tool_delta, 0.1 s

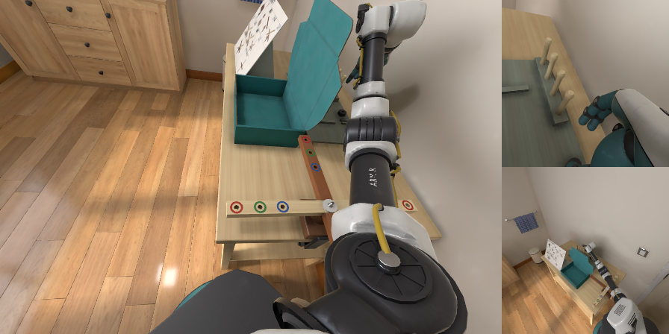R 416 274 665, -14 98 12, 65 0 76, 48, tips 15 15 124, 23 78 125, 7 79 125, -10 40 66, -22 39 60. Base. Head -40 42. Camera 435, 12 79 60, 99 -15 0

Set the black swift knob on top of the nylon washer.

R492500512500497503501t500500500i500500500m500499500r499500500l500500500 B500500500 E500500
